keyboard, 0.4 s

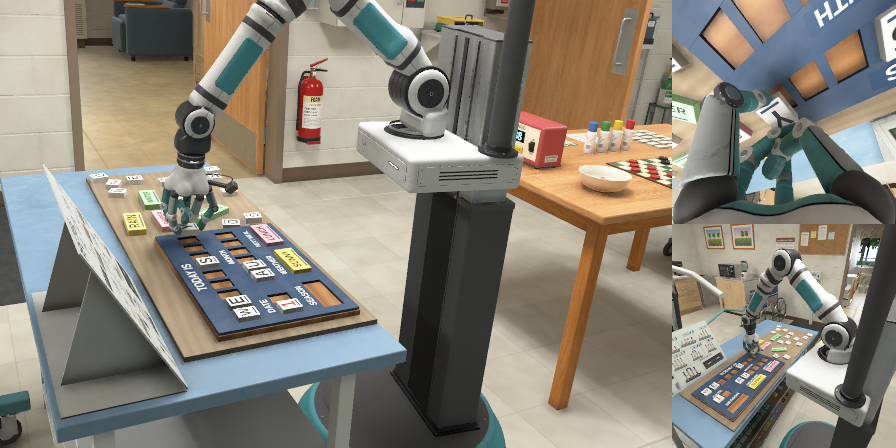R -299 617 1476, -10 99 4, -89 -7 -46, 35, tips 0 -37 146, -20 7 93, 11 17 148, -11 17 148, 13 4 122. Base. Camera 684, 3 37 93, 100 -7 0

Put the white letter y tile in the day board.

> f14 w1 j1 x15
